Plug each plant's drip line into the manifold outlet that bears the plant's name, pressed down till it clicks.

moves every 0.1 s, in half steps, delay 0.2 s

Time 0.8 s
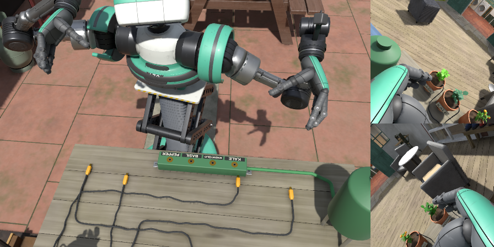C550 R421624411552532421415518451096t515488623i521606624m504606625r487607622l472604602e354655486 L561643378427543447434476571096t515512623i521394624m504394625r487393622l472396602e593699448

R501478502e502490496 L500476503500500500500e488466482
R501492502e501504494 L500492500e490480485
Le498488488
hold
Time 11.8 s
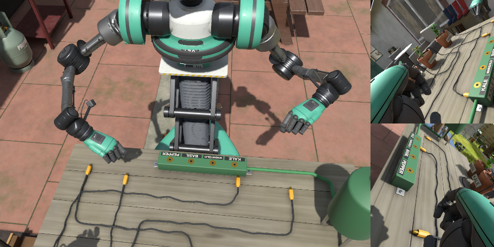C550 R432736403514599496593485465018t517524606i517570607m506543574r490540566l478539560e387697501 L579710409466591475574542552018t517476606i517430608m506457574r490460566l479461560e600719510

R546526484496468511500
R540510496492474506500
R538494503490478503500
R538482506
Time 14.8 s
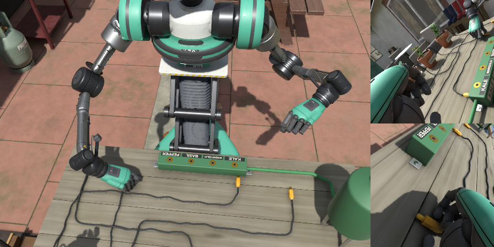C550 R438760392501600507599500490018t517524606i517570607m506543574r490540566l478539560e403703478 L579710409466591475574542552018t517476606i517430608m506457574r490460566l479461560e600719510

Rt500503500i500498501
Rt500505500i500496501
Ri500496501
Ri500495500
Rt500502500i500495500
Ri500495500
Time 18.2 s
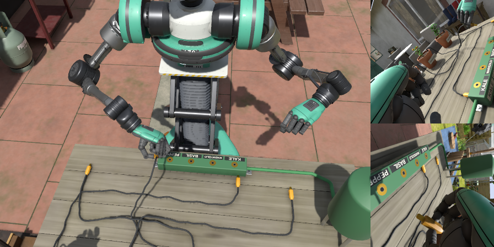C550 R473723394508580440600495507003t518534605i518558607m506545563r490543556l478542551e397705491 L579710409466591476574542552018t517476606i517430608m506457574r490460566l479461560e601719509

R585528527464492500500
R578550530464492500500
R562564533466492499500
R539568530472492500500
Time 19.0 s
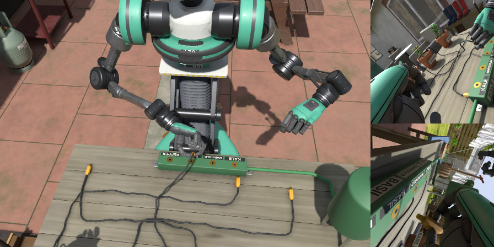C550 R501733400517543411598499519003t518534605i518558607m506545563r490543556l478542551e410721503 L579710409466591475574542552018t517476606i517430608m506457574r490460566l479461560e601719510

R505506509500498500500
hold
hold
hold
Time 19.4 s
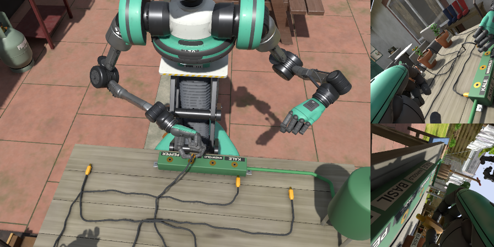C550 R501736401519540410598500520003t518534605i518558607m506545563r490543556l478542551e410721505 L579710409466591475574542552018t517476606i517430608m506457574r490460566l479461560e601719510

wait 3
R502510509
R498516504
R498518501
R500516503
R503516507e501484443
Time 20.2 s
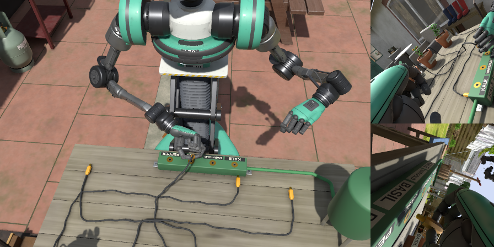C550 R501737401519540410598500520003t518534605i518558607m506545563r490543556l478542551e409721505 L579710409466591475574542552018t517476606i517430608m506457574r490460566l479461560e601719510

R506516511
R506512511
R507510512
R506506513
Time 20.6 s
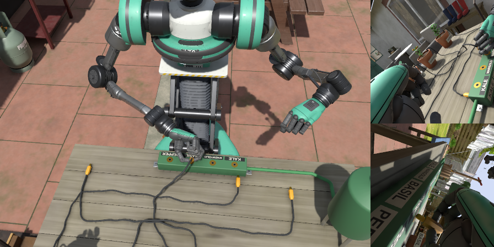C550 R500740400518540410598500520003t518534605i518558607m506545563r490543556l478542551e408720504 L579710409466591475574542552018t517476606i517430608m506457574r490460566l479461560e600719510

R504504517
R503506520
R505506522
R504508525
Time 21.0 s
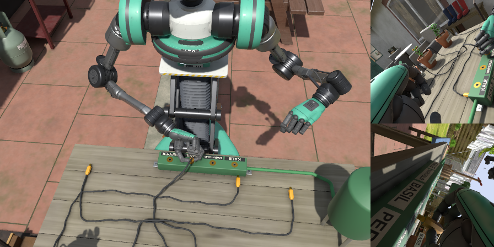C550 R500741400518540410598500520003t518534605i518558607m506545563r490543556l478542551e408720505 L579710409466591475574542552018t517476606i517430608m506457574r490460566l479461560e600719510

R503510526
hold
hold
R504510515
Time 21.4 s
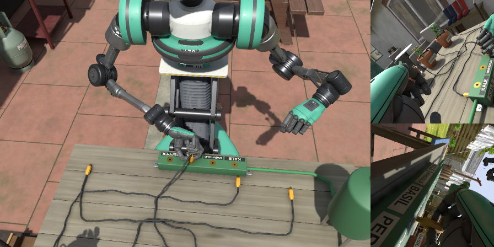C550 R500740402519540410598500520003t517534606i518559608m506545563r490543556l478542551e408720507 L579710409466591475574542552018t517476606i517430608m506457574r490460566l479461560e600719510

hold
hold
R502514512t502517490i504481487
R499518511t504525483i506475480
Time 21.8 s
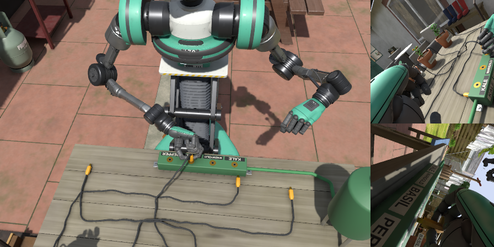C550 R499741403519540410598500520003t517534606i518559608m506545563r490543556l478542551e408720507 L579710409466591475574542552018t517476606i517430608m506457574r490460566l479461560e600719510

R499522511t504526483i506474479
R499522511t505527482i507473478
R497526512t505526483
R498530514t505525484i507472478
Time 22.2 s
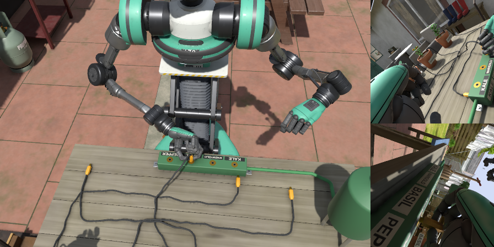C550 R499742402519539410598499520001t517536605i518559607m506545563r490543556l478542551e407720507 L580710409466591475574542552018t517476606i517430608m506457574r490460566l479461560e601719510

R498530514t505525483i507472479
R497530515
R496530514
R496526514
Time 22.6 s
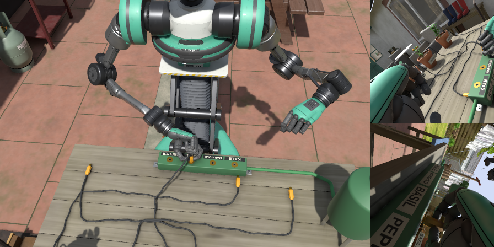C550 R499743402519539410598499520000t515538603i518561608m506545563r490543556l478542551e407719507 L580710410466591475574542552018t517476606i517430608m506457574r490460566l479461560e600719510

R497524512
R502524512
R502524512t506521486i508468477
hold
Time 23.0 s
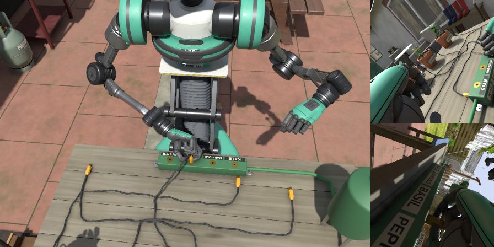C550 R498744402519539410598499520000t516541602i518563608m506545563r490543556l478542551e406719507 L580710410466591475574542552018t517476606i517430608m506457574r490460566l479461560e600719510

hold
R507514512
R511506514
R515500516
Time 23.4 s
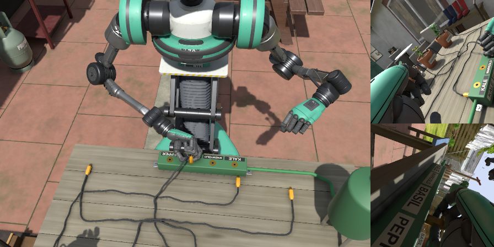C550 R498744402519539410598499520000t516541603i518563608m506545563r490543556l478542551e406719507 L580710410466591475574542552018t517476606i517430608m506457574r490460566l479461560e600719510

R515496516e507492441
hold
Rt504523483
R512498516
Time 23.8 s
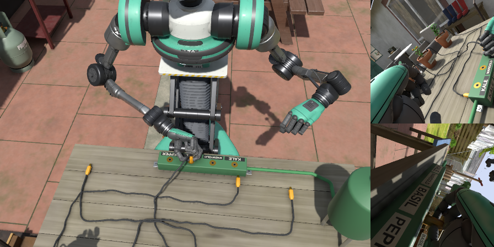C550 R498743402518540410598500520000t517539603i518562608m506545563r490543556l478542551e407720507 L579710409466591476574542552018t517476606i517430608m506457574r490460566l479461560e600719509

hold
Rt503518488i505475484
R512500516t501506496i502490496
Rt500500499i500501500
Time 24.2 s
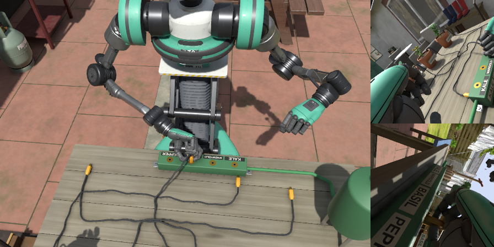C550 R498743402518540410598501520000t517539604i518562608m506545563r490543556l478542551e407719507 L579710409466591476574542552018t517476606i517430608m506457574r490460566l479461560e601719510

R511502514t500500499
R510502515t500503499i499500499
R509500524t500503499i500500499
R509498534t500499501i499503500
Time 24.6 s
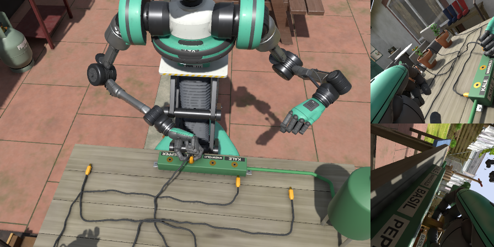C550 R499743403518540410598500520004t517536604i518563609m506545563r490543556l478542551e407720507 L579710409466591475574542552018t517476606i517430608m506457574r490460566l479461560e601719510

R509494549t500491501i499509499m500499504r500498504l500499503
R507492561t500484500i499513499m500498507r500499504
R504494556t499482503i498515504m500498508r500498507l501498506
R504498543t498482511i498516512m500500506l500499503
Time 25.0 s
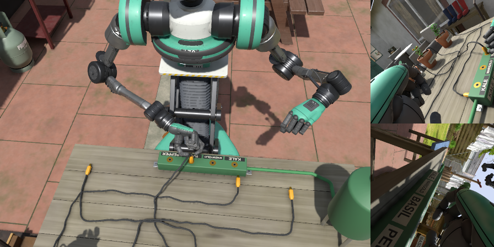C550 R499741409519540410598500520012t517529606i517569608m506544565r490542558l478541553e407720511 L579710409466591476574542552018t517476606i517430608m506457574r490460566l479461560e601719510

R503502526t499485516i499516516m500500504r500499505l500500503
Rt501487514i500509511r500500502l500500502
Rt502491507i500505504r500500502
Rt501496502i500502501m500500501
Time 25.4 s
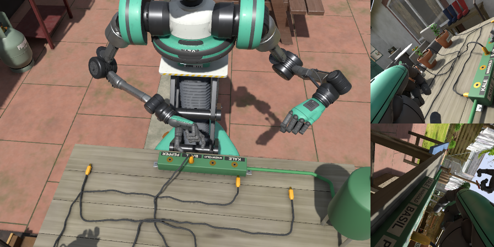C550 R499740415518540410598500520046t515507620i515591623m506543573r490540565l478540557e406720518 L579710409466591475574542552018t517476606i517430608m506457574r490460566l479461560e601719510

Rt499498500l501500501
hold
R504504512
Rl500499501
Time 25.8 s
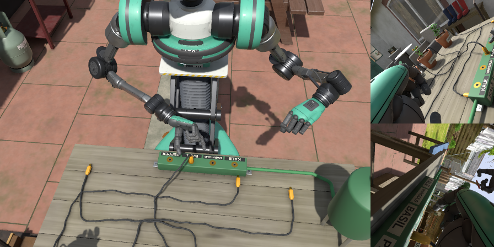C550 R499740415518540410598500520054t516500624i515594625m506543574r490540566l479540559e406720518 L579710409466591475574542552018t517476606i517430608m506457574r490460566l479461560e600719510

R506506511
hold
hold
hold
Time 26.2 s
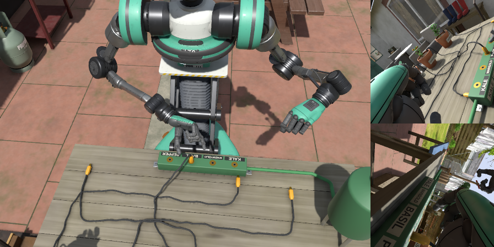C550 R499740415518540410598500520054t515500624i515594626m506543574r490540566l479539560e406720519 L579710409466591475574542552018t517476606i517430608m506457574r490460566l479461560e600719510

R501484507506502501500e497496436
R495460504513502500500e495496427
R481436495518504501500e493488414
R462422487525506503500e484480403
R436428484530508502500e469462407
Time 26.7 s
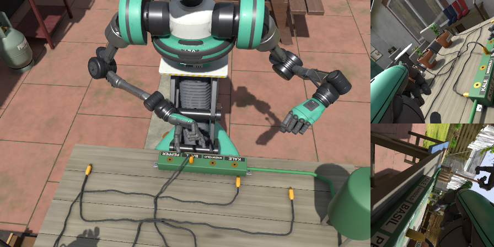C550 R498736415517544412598499519054t515500624i515594626m506543574r490540566l479539560e406719517 L579710409466591475574542552018t517476606i517430608m506457574r490460566l479461560e600719510

R413448487530508502500
R397466493527508502500
R389480499527510502500
R383488507528512500500
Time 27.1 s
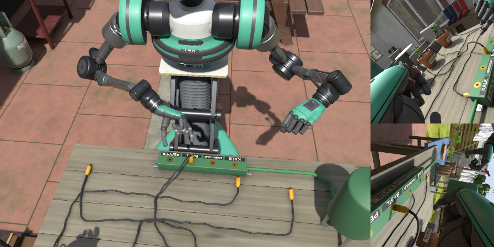C550 R485721412513561422599497514054t515500624i515594626m506543574r490540566l479539560e396711508 L580710409466591475574542552018t517476606i517430608m506457574r490460566l479461560e600719510

R381494511528512500500
R378500511528512500500
R377518519533512499500e500502484
R376536525537512498500e515530478
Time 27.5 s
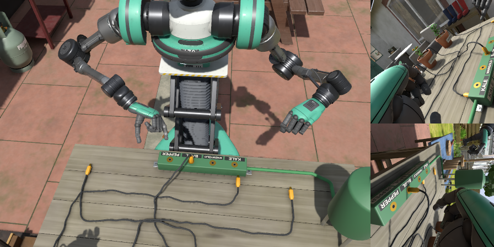C550 R463718413509576436599495509054t515500624i515594626m506543574r490540566l479539560e383694512 L579710409466591475574542552018t517476606i517430608m506457574r490460566l479461560e600719510

R376546525537512498500t500504500i500498500e522544467
R377556529540512499500t500507496i500492494e522544457
R381568531542512498500t500512489i500489488e520542445
R383570524538512500500t500512484i501488483e520538433
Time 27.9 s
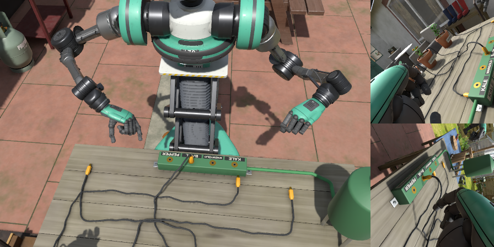C550 R440719413506588453600495503053t515501624i515594626m506543574r490540566l479539560e380686517 L579710409466591475574542552018t517476606i517430608m506457574r490460566l479461560e601719510

R391568518534510501500t501509487i502490488e525542419
R408568510531506501500t501510493i502490495e535556403
R421568497527506502500t500503499i500498501l500500499e547568386
R442572488524504501500t501515495i502487495m500500498r500500498l500501498e560570370
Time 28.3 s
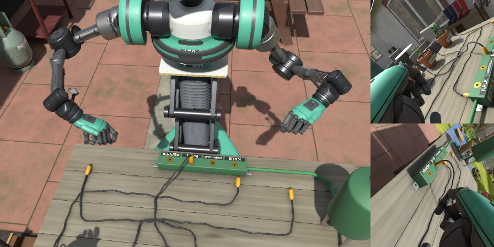C550 R418726411504596474600495497030t516516609i516577609m506543574r490540566l479539560e379683513 L579710409466591475574542552018t517476606i517430608m506457574r490460566l479461560e601719510

R465574482522500503500t500503499i500497499m500501500r499500500l501500500
R491564476515496503500r500500501
R514550476510494503500i500501501m500500501r500500501l500500501
R529528482502490503500t500499501i500501501
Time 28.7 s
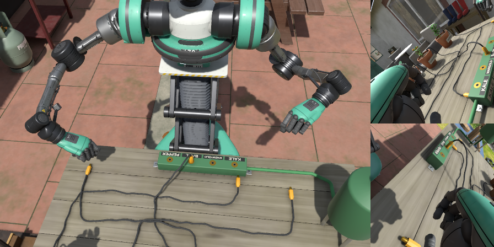C550 R403741407504600495600496492013t517527605i518566606m506543573r490540565l479539559e384691500 L579710409466591475574542552018t517476606i517430608m506457574r490460566l479461560e600719510

R538506487497488502500
R542490492
hold
hold
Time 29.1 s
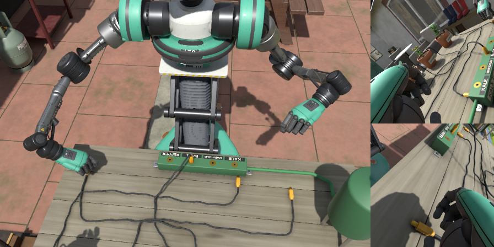C550 R400752404503600507599498489018t517524607i517569608m506544574r490540566l478539560e389694490 L579710409466591475574542552018t517476606i517430608m506457574r490460566l479461560e600719510

hold
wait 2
R547470491
R548470490
hold
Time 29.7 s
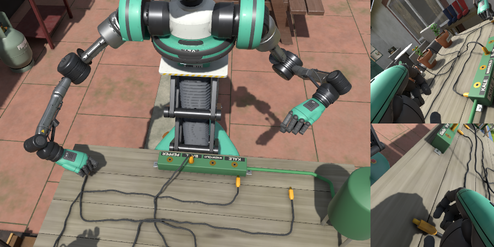C550 R399753404502600507599498488018t517524607i517570608m506544574r490540566l478539560e390695490 L579710409466591475574542552018t517476606i517430608m506457574r490460566l479461560e600719510

hold
R546470494
hold
R551470493484482500500
R554474490483480501500
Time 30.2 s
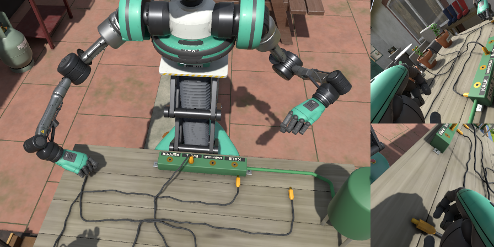C550 R399753403503600507599498488018t517524607i517570608m506544574r490540566l478539560e390695489 L579710409466591475574542552018t517476606i517430608m506457574r490460566l479461560e600719510

R557478488483478501500
R557482485483476501500
R557486485
R558490487483480498500
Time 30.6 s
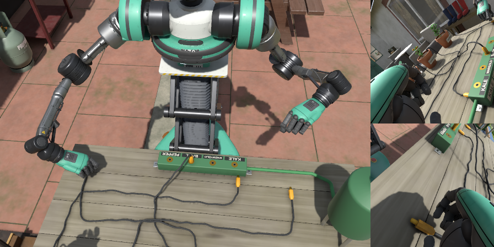C550 R400754402502600506600499491018t517524607i517570608m506544574r490540566l478539560e390695488 L579710409466591475574542552018t517476606i517430608m506457574r490460566l479461560e600719510

R557490488483480498500
R557484488
R556474486
hold
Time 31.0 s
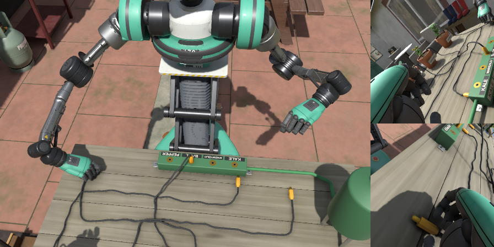C550 R401759402502600506600499493018t517524607i517570608m506544574r490540566l478539560e392696486 L579710409466591475574542552018t517476606i517430608m506457574r490460566l479461560e600719510

R558464487482480499500
R558464487
hold
Rt501505500i500495500
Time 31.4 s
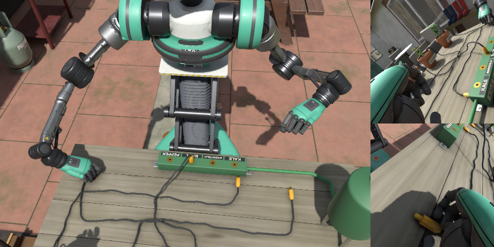C550 R401760402502600506600499493018t517524607i517569608m506544574r490540566l478539560e393697486 L579710409466591475574542552018t517476606i517430608m506457574r490460566l479461560e600719510

hold
Ri501495500
Ri500495500
Rt500502500i500495500
Rt500502500i500495500
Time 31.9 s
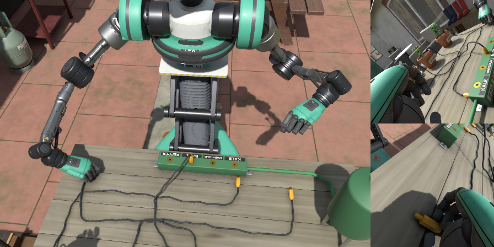C550 R401760402502600506600499493011t517528607i518565608m507543574r490540566l478539560e393697486 L579710409466591475574542552018t517476606i517430608m506457574r490460566l479461560e600719510

Rt500503500i500495500
Rt500504500i500495500
Rt500501499i500498499
Rt501507496i501493496m500500498r500500498l501500498
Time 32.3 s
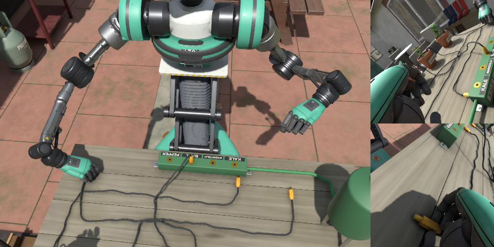C550 R401760402502600506600499493006t517531607i518559608m507543574r490540566l478539560e393697486 L579710409466591475574542552018t517476606i517430608m506457574r490460566l479461560e600719510

Rt502514493i503488492m500500497r500500497
Rt502516492i503486491m500500497r500500497l501500497
Ri502484491m500500497r500500497
Rt502515493m500500497r500500497l501500497
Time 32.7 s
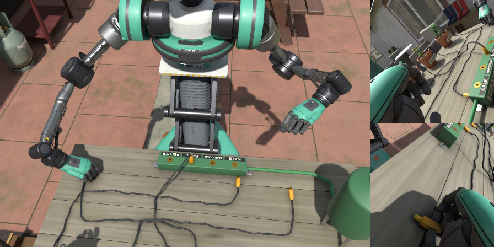C550 R401761402502600506600499493003t518533605i520558607m507543572r490540564l479539558e393697486 L579710409466591475574542552018t517476606i517430608m506457574r490460566l479461560e600719510

Rm500500497r500500497
Rm500500497r500500497l500500498
Rm500500497r500501497l500500498
R558456487
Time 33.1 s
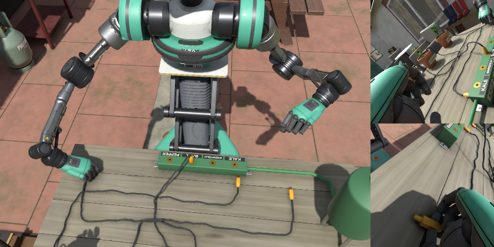C550 R401761402502600506600499493002t517534605i519558607m507544568r490540561l479539555e393697486 L579710409466591475574542552018t517476606i517430608m506457574r490460566l479461560e600719510

R557440491479482499500m500500497r500501498l500501498
R555418495476482499500
R558396499472480497500
R568384502471478495500m500501499r499501499l500501499
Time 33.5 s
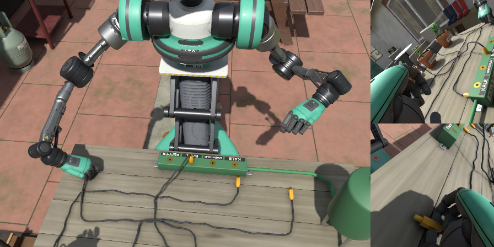C550 R401758402501600505600499493002t517534605i519558607m507544565r490541558l479540553e392696487 L579710409466591476574542552018t517476606i517430608m506457574r490460566l479461560e600719510

R579386506471476495500
R589394506471474495500
R595404506471474495500t503514493r500502499l500501500
R599416505472474494500
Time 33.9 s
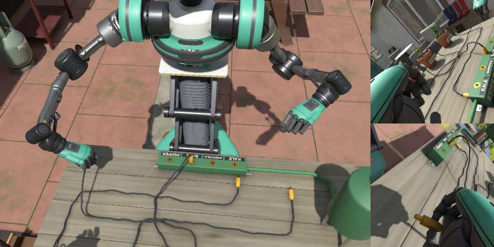C550 R407740401503600493600497499002t517534605i519557607m507544563r490542557l478541551e386692494 L579710409466591475574542552018t517476606i517430608m506457574r490460566l479461560e600719510

R603424507473476496500e544524427
R609430508472476494500
R612438508474478493500
R612444508474480493500
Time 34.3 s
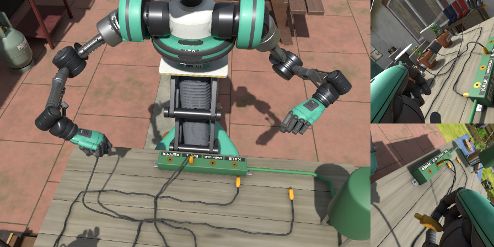C550 R423724400507597478599495513002t518534606i519557607m507545563r490543556l478542551e386691494 L579710409466591475574542552018t517476606i517430608m506457574r490460566l479461560e600719510

R613448510474480493500
R614454511474482493500
R614458511474484493500
R614460511474484493500
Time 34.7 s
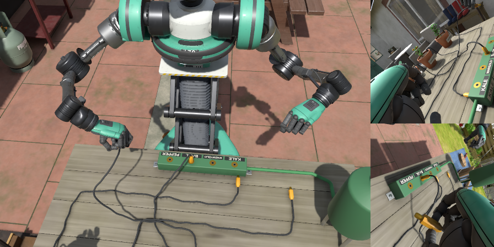C550 R444713398515593465597494524002t518534606i519557607m507545563r490543556l478542551e389694489 L579710409466591475574542552018t517476606i517430608m506457574r490460566l479461560e601719510

R614464511475484492500
R614468511475486492500
R614472511475488492500
R612474513475490492500e577522433
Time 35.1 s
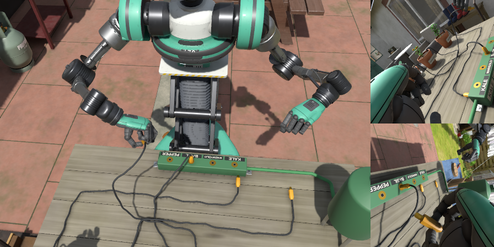C550 R466707396522586454594493533002t518534606i519557607m507545563r490543556l478542551e395698482 L579710409466591475574542552018t517476606i517430608m506457574r490460566l479461560e601719510

R614478514475492492500e579522439
R612484513477494493500e579518445
R612490513477494493500
R612498513477496493500
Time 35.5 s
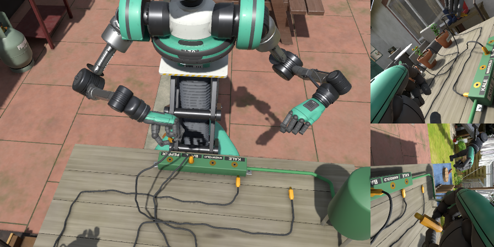C550 R488703395529577443592493538002t518534606i519557607m507545563r490543556l478542551e405703475 L579710409466591476574542552018t517476606i517430608m506457574r490460566l479461560e601719510

R610506512477498493500
R606518510478500495500
R603532510478500495500
R598550511478500495500
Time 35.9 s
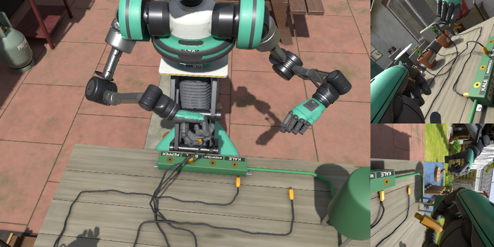C550 R511703394533566433592495539002t518534606i519557607m507545563r490543556l478542551e417707470 L579710409466591475574542552018t517476606i517430608m506457574r490460566l479461560e600719510

R590570513479502496500
R575586514480504498500
R561600518480504498500
R543604522482502497500
